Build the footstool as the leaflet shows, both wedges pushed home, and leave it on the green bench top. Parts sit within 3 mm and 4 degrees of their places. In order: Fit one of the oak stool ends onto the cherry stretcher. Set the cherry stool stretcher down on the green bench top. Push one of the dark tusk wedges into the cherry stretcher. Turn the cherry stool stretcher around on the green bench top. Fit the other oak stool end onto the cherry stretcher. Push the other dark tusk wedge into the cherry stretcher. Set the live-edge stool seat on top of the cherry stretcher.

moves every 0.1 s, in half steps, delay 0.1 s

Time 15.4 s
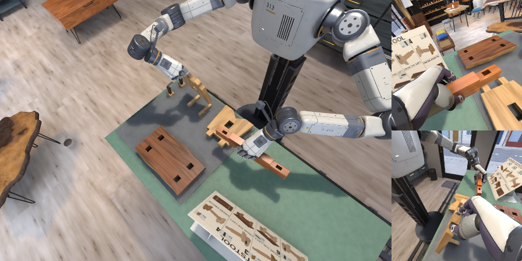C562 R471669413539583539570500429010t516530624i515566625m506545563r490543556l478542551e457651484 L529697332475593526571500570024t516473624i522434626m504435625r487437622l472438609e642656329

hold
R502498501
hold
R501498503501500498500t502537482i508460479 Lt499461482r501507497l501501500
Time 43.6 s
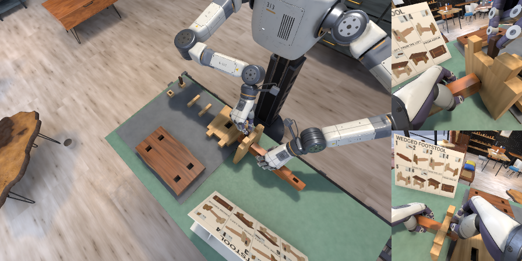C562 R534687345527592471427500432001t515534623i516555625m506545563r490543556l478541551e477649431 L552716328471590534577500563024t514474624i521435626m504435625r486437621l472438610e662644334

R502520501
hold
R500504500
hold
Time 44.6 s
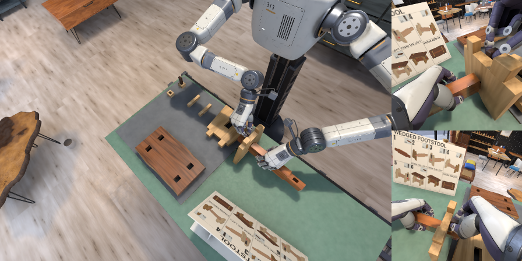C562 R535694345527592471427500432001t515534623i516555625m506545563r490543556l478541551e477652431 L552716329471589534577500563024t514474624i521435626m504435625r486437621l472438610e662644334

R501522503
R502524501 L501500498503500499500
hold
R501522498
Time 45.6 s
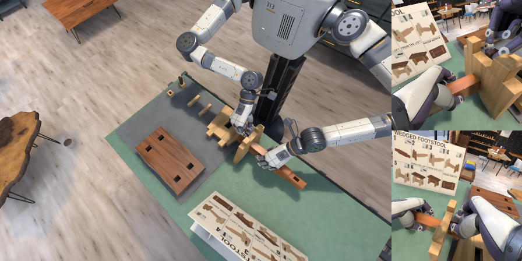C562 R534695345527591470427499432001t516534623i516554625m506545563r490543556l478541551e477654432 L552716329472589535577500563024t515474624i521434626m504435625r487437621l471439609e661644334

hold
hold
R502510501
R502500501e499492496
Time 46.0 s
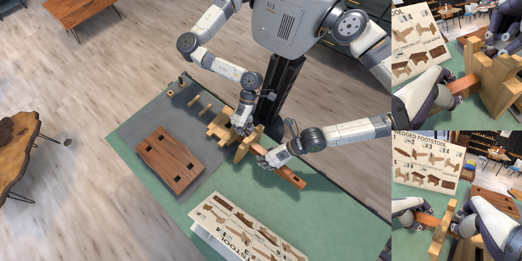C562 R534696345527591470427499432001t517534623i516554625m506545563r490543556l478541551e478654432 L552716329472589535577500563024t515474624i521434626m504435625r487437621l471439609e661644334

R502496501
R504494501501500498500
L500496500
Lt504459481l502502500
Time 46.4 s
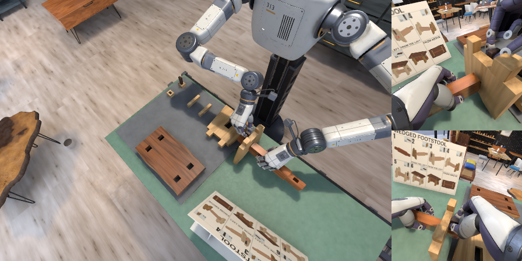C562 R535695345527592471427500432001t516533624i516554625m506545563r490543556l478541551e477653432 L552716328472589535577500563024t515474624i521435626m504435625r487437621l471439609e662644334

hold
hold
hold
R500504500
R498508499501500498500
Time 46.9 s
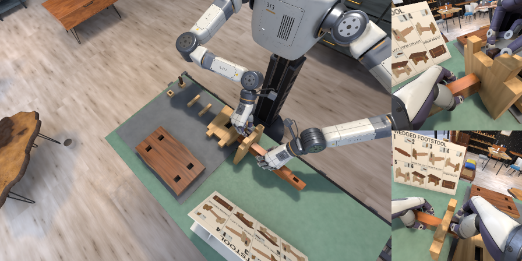C562 R535695345528592471427500432001t516533624i516554625m506545563r490543556l478541551e477653432 L552716328472589535577500563024t515474624i521435626m504435625r487437621l472439609e661644334

R498514499
R498516499
R499518502
R501518503
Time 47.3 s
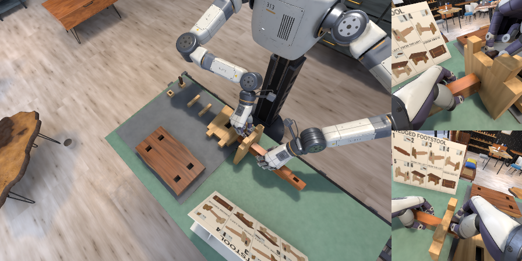C562 R535697345528591471427501432001t516533624i516554625m506545563r490543556l478541551e477654432 L552716329472589535577500563024t515474624i521435626m504435625r487437621l472439609e661644334

R502514501
hold
hold
hold
R502512501
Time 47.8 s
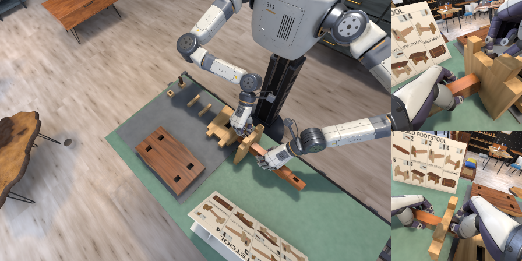C562 R535699345528591471427501432001t516533624i516554625m506545563r490543556l478541551e478655433 L552716329472589535577500563024t515474624i521435626m504435625r487437621l472439609e661644334

R503522499
R503534499
R505542497e508516501
R504542499e508514501
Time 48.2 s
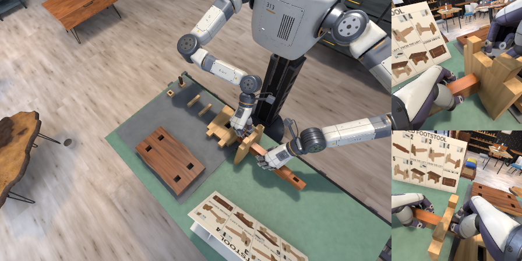C562 R535701345528591471427501432001t516533624i516554625m506545563r490543556l478541551e478657433 L552716329472589535577500563024t515474624i521435626m504435625r487437621l472439609e661644334

R504538499
R504532499
R503524499
hold
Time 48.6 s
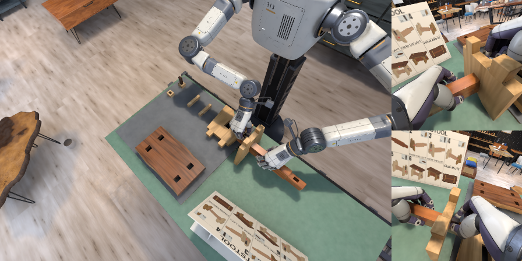C562 R535707345528591471427501432001t516533624i516554625m506545563r490543556l478541551e479659433 L552716329472589535577500563024t515474624i521435626m504435625r487437621l472439609e661644334

hold
R502508501
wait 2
R503504499
R503500499
R503498499
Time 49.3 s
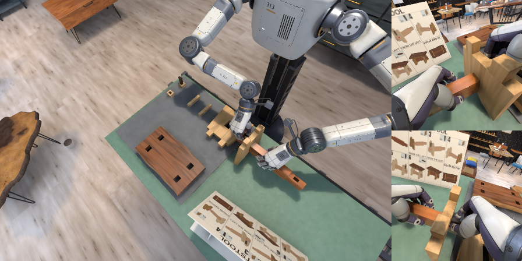C562 R535708345528591471427501432001t516533624i516554625m506545563r490543556l478541551e479660433 L552716329472589535577500564024t515474624i521434626m504435625r487437621l472439609e661644334

R502496501t503520493i504480491
Rt501507498i501493497
R502498501t500499500i500501500
Rt500497500i500503500
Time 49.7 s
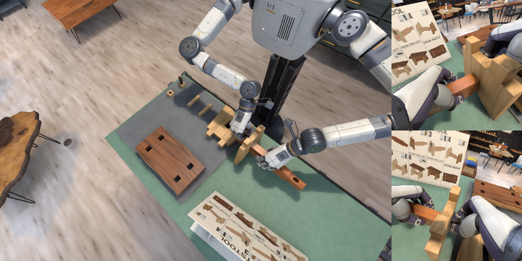C562 R535708344528591471427501432002t516533624i516555625m506545563r490543556l478541551e480659433 L552716328472589535577500563024t515474624i521435626m504435625r487437621l472439609e661644334

Rt500495500i499504500
Rt500490500i499514499m500500502r500498504l500500503
Rt500492500i499513500m500499507r500499503l500499503
Ri500508500m500499505r500498506l501498506
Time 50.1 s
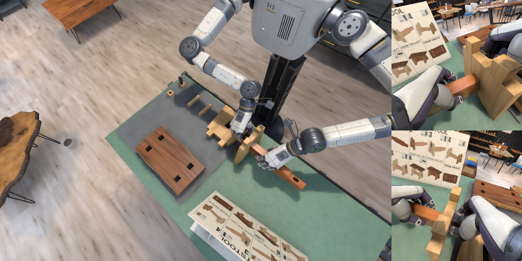C562 R536708344528591471427501432015t515525624i515565625m506544564r490542558l478541552e480659433 L552716329472589535577500563024t515474624i521435626m504435625r487437621l472439609e661644334

R499498502t500499500r500500504l500499503
R499488502m500499504r500500504l500500503
R497478503r500500502l500500502
R487472515496498499500t500502500r500500502
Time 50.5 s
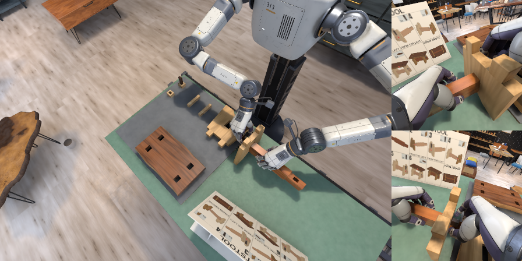C562 R536706345528591471427501432019t515522624i516569625m507543571r490541563l478540557e480659433 L552716329472589535577500563024t515474624i521435626m504435625r487437621l472439609e661644334

R474472527493496496500m500500502r500500502l501500501e463486536
R467476538492496493500m500501502l501500501e454488552
R464480539492496493500r500499501e457490555
R473488531494496494500r500499501
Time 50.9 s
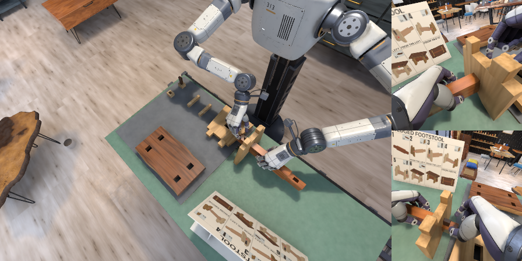C562 R531701350532589468428501430017t516524624i516569625m507543574r490541565l479540559e474657439 L552716329472589535577500563024t515474624i521435626m504435625r487437621l472439609e661644334

R481492519495498496500l500500501 Lt505459481i499523491m501508497r501504499l500502499
R492498510
R497500503
hold
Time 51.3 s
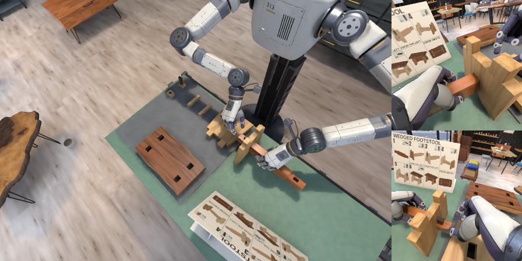C562 R528700353534588466429500430017t515524624i516569625m507543574r490540566l479539560e469657446 L552716329472589535577500563024t515474624i521435626m504435625r487437621l471439609e661644334

hold
R509498492
R518498485
R527498475
R531498470
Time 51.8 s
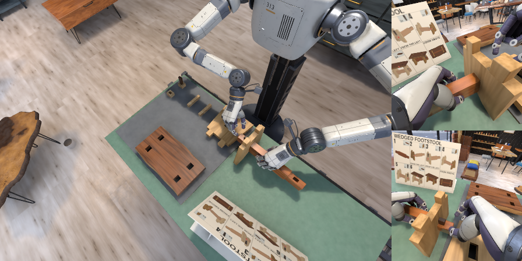C562 R529700352534588466429500429017t515524624i516569625m507543574r490540566l479539560e470657444 L552716329472589535577500563024t515474624i521435626m504435625r487437621l471439609e661644334

R528498473
R518498483e514496477
R509498492
hold
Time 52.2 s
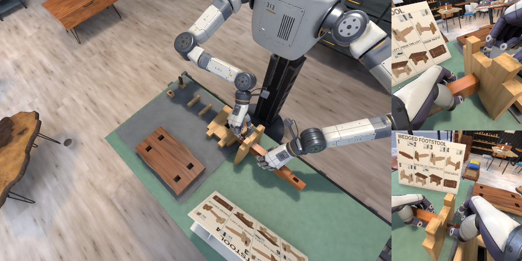C562 R534700347534588466429500430017t515524624i516569625m507543574r490540566l479539560e474658438 L552716328472589535577500563024t515474624i521435626m504435625r487437621l471439609e661644334

hold
Rt499503500i499496500
hold
Rt500503500i500496500
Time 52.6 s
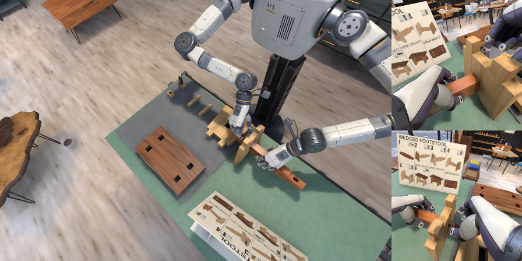C562 R534699346534588466429500430015t515526624i515567625m507543574r490540566l479539560e475657438 L552716329472589535577500563024t515474624i521435626m504435625r487437621l471439609e661644334

Rt500503500i500495500
Rt500503500 Ll501503499
Rt500503500i500495500
Rt500503500i501495500
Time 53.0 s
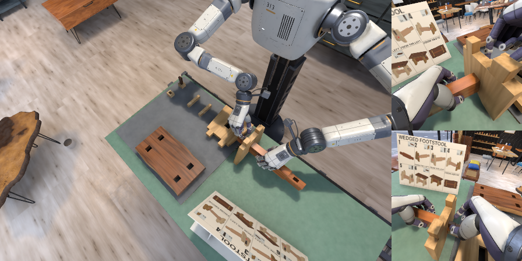C562 R534699346534588466429500430009t515529624i515563625m507543574r490540566l479539560e475657438 L552716329472589535577500563024t515474624i521435626m504435625r487437621l471439609e661644334

Rt500503500i501495500
Rt500503500i501495500
Rt500503500i500495500
Rt500503500i500495500
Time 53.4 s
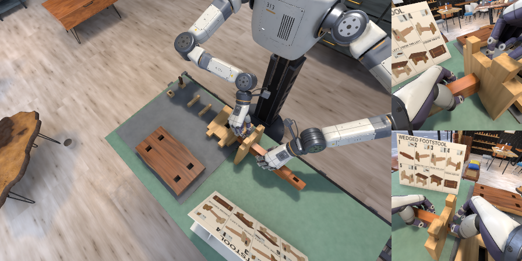C562 R534699346534588466429500430002t515533624i516556626m507543574r490540566l479539560e475657438 L552716329472589535577500563024t515474624i521435626m504435625r487437621l472439609e661644334

Rt500503501i501495500
Rt501508498i502490497m500500499r500500499l500500499
Rt500503500i500498499m499500500r500500499l500499500
R500500500t499504500r500500501
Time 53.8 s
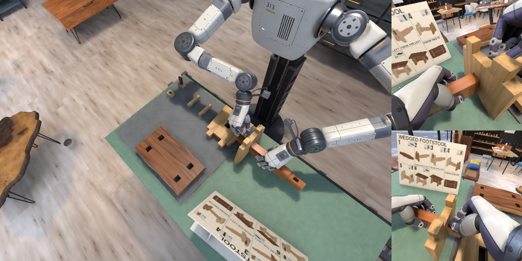C562 R534699346534588466429500430000t515537624i517550625m507543574r490540566l478539559e475657438 L552716329472589535577500563024t515474624i521435626m504435625r487437621l472439609e661644334

R500506500m500500501r500500501
R500510500t500505500l501500500
R502516501t501508498i501493498m501500500r500500499
R502516501t503523490i504478490m500500497r500500497l501501498
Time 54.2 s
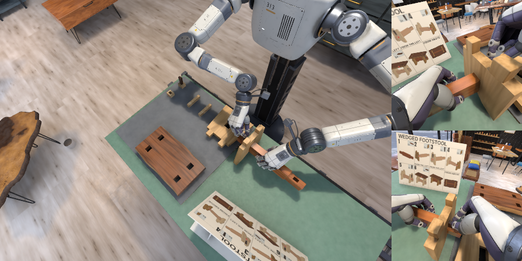C562 R534701346534588466429500430000t515540625i517552625m506543574r490540566l479539560e475658438 L552716329472589535577500563024t515474624i521435626m504435625r487437621l472439609e661644334

R500514500t502516493i503483493l501500497
R500510500t501506497i501493497m500500497r500500497l501500497
Rt501506498m500500497r500500497l500500497 Ll502502500
Rt501507498i500491497m500500497r500500497
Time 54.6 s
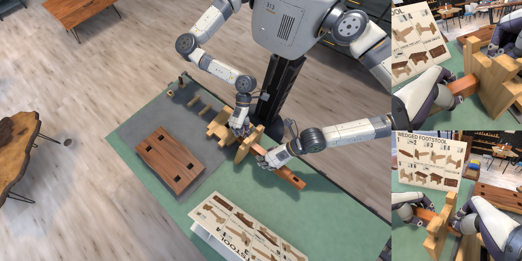C562 R534703346534588466429500430000t515541624i517551625m506543571r490540563l479539556e475659438 L552716329472589535577500563024t515474624i521435626m504435625r487437621l472439609e661644334

Rt501506499i501492498r500501498l500501499
Rt501507498r500501500
Rt501509497i501490497m500500501l500500501
R500506500t501511497
R503510499t501513496i502488496
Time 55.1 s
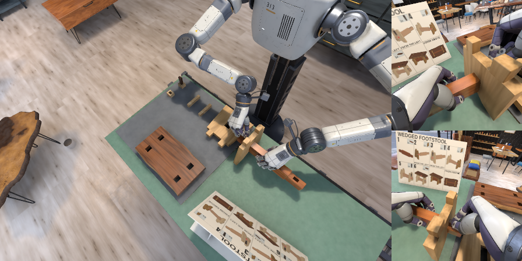C562 R534703346534588466429500430000t515540624i517550625m506543569r490541561l479540555e475659438 L552716329472589535577500563024t515474624i521435626m504435625r487437621l473439609e661644334

R503512499t501510497i501491497
hold
Rt501505499i501497499m500500501r500500502l500500501
Rt501509498i501494498m500500502l500500502
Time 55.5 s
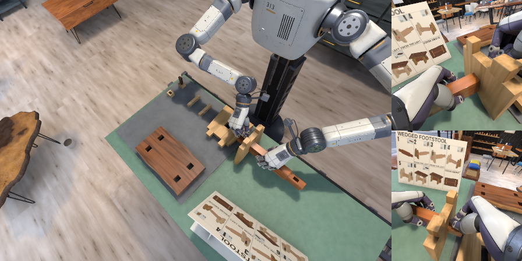C562 R535704346534588466429500430000t514540625i517550625m506543570r490541562l478540556e476660438 L552716329472589535577500563024t515474624i521435626m504435625r487437621l473439609e661644334

Rt501507498i501495498
R502504501t501505498i500497499r500500501
R500496500t501503499i500499500m500500501r500500501
R497486503i500501500m500500502r500500501l501500501
R488480511t500499500i499504501r500500501
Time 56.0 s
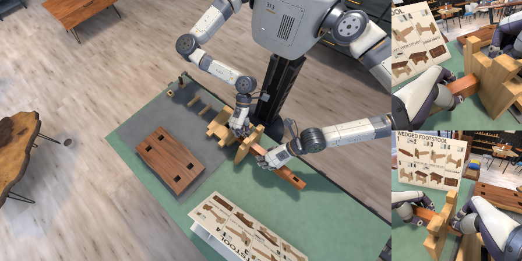C562 R535703346534588466429500430000t514540625i517551626m506543572r490541564l478539558e476660438 L552716329472589535577500563024t515474624i521435626m504435625r487437621l473439609e661644334

R478480522t501491500i499511501r500499502l500500501e477482520
R471488531t500485500i498517501m500500501l500500501 Ll500502499
R471494532i499513499
R477498526
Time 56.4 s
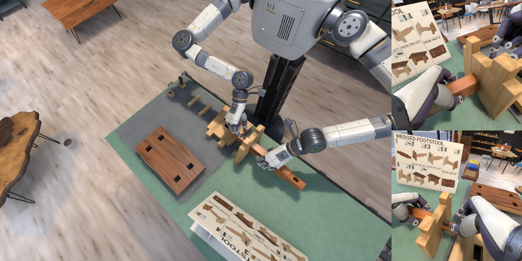C562 R531700349534588466429500430005t515532625i515562627m506543574r490540566l479539559e472657441 L552716329472589535577500563024t515474624i521435626m504435625r487437621l472439609e661644334

R484498516
R493500508
hold
hold
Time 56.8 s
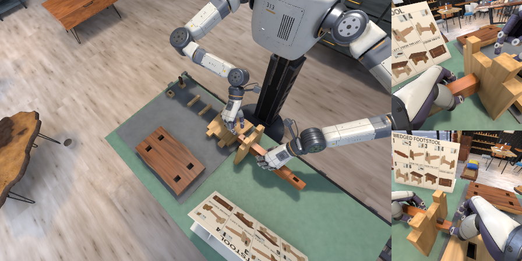C562 R527700353534588466429500430015t515525625i515569625m506543574r490540566l479539559e469657446 L552716329472589535577500563024t515474624i521435626m504435625r487437621l472439609e661644334

hold
R494494506t500493500i500506500
R487490515 L500496500
R475482524499498502500i500505500 L500488500
R472482529499494502500e474476534 L502478501500502500500
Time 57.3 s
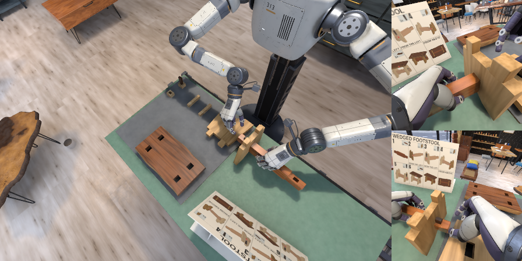C562 R526699355534588466429500430024t515520625i515574626m506543574r490540566l479539559e468656447 L552716329472589535577500563024t515474624i521435626m504435625r487437621l472439609e661644334

R472484522500488506500 L504474499500508500500
R478492516501480511500 L508476494500514500500
R480500508500470519500 L514482490500526500500
R481504506499462523500 L522484484500536500500
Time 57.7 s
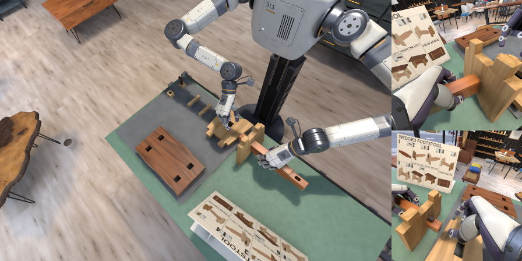C562 R521697359532589469436497423025t514519625i515575626m506543574r490540566l479539559e464652453 L553713328474590536581500558024t515474624i521434626m504435625r487437621l472439609e662641334

R480504504501458523500 L527486481502546501500
R479504506501456523500e480452515 L530486480502550501500
R479504506500456525500 L529486482502556501500
R477504507500452527500 L531488481501562503500
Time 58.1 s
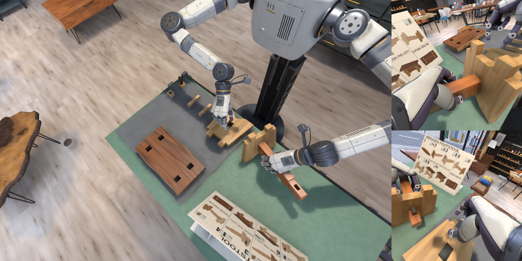C562 R517698360526594476458489410026t514519625i515575626m506543574r490540566l479539559e460645456 L558711325485590542593499536024t515474624i521434626m504435625r487437621l472439608e662640333

R477504505500452527500 L530490478501564503500e467518485
R477504505500452527500 L530492478501564503500e459520483
R479506508501452528500 L531492476502564501500e452520480
R479506508501450528500 L533496477503564499500
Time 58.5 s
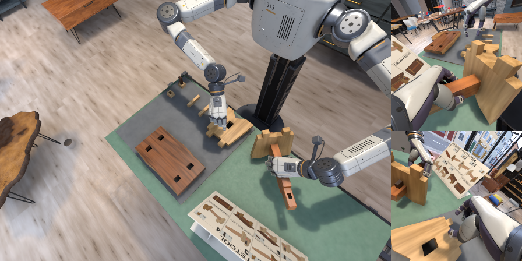C562 R512699361513598483495484401026t514519625i515575626m506543574r490540566l479539559e458635458 L565710320504590544600500490024t515474624i521434626m504435625r487437621l472439608e657643331

R479506508501450528500 L531498476503562499500
R479506508500450527500e507420479 L530500478501562498500
R479506508500452527500 L529500476500562500500
R479506508501452528500 L529498476501564498500
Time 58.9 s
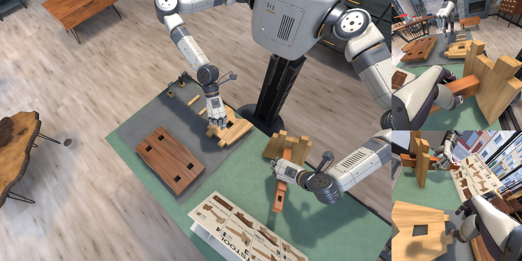C562 R507700362500599485530486406026t514519625i515575626m506543574r490540566l479539559e458622455 L572710316522589539587500451024t515474624i521434626m504435625r487437621l472439608e646647328

R480506510502454526500 L529500476501564498500
R480504508501456523500 L529500476501564498500
R483508507500462521500 L527500475501562498500
R482510505500470519500 L527500475499562496500
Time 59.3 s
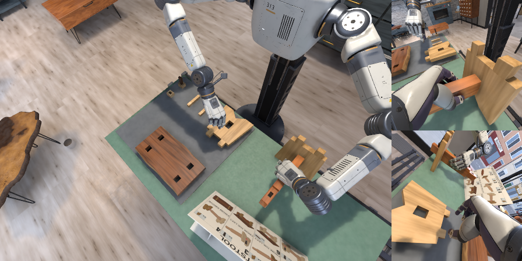C562 R503701364488598484559494419026t514519625i515575626m506543574r490540566l479539559e464604447 L578711310535590527559501419024t515474624i521434626m504435625r487437621l472439608e635650325

R480524504501478515500 L525498475499564496500e448494492
R475540498501484509500e521504467 L525498475498564493500e454486491
R476550496e498536480 L524498472498562493500i499524491l499501500e459474489
R476552496499496502500e489548490 L524500472497562491500e462462488
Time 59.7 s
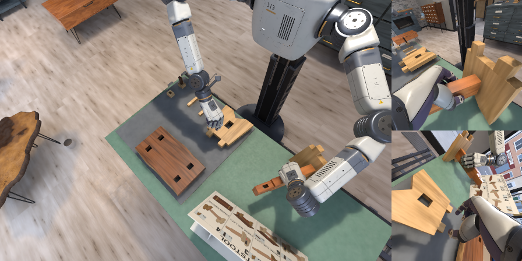C562 R499707363482597482570500429026t514519625i515575626m506543574r490540566l479539559e472596438 L584711304545589509521499402024t515474624i521434626m504435625r487437621l472439608e625649323

R482542498e489540494 L523500469497562491500e464458488
R488528498e492528498 L524502470495562488500e471460493
Re496516499 L527504469496562486500e472464495
R498504499 L528508467497562484500e472468495
